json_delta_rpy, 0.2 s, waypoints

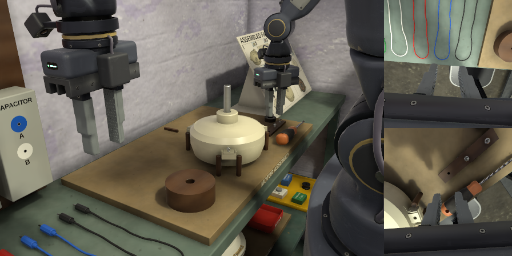R 380 -287 96, 0 1 -100, -59 -81 -1, 22. L 394 298 230, 0 0 -100, 0 -100 0, 34. Base. Camera 60 577 405, 53 -77 -37, -83 -56 -3

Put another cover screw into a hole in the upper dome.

{"right": {"position": {"x": 13.9, "y": -42.2, "z": -19.0}, "rotation": {"roll": -0.2, "pitch": -0.2, "yaw": 3.9}}, "left": {"position": {"x": 0.0, "y": -0.4, "z": 0.0}}}
